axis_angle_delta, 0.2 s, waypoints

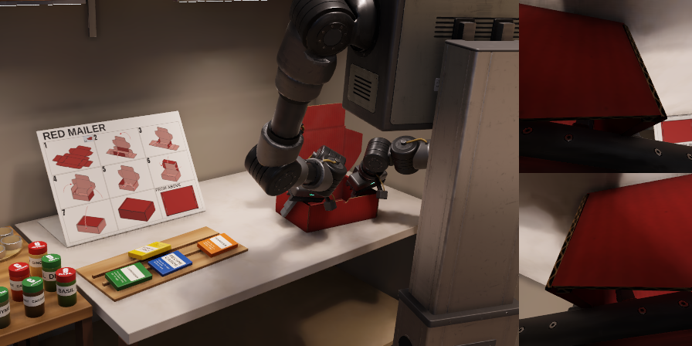R 571 -121 28, 53 -6 -84, -22 95 -20, 23. L 514 119 27, 45 29 -85, -22 95 21, 24. Base. Camera -1029 740 741, 89 -30 -34, -31 -95 5

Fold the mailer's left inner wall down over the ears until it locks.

right position: 0.1 -0.1 -0.8; rotation: -0.12 -0.99 -0.08 0.8; gripper: 2.2
left position: 0.1 0.0 -0.6; rotation: 0.54 -0.78 -0.32 1.6; gripper: 2.2
base: 0.0 0.0 0.0
